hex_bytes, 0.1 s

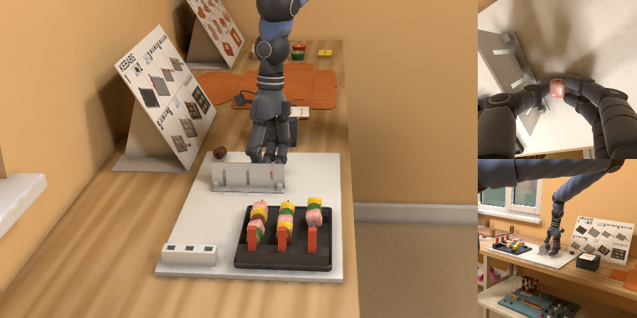R 36 608 1343, -8 99 -12, 53 15 83, 22, tips 0 -23 176, 15 21 178, -15 21 178. Base. Camera 651, -2 40 92, 100 4 0

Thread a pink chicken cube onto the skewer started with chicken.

7F77E376180280A855F48800800800800800800800800800800800800
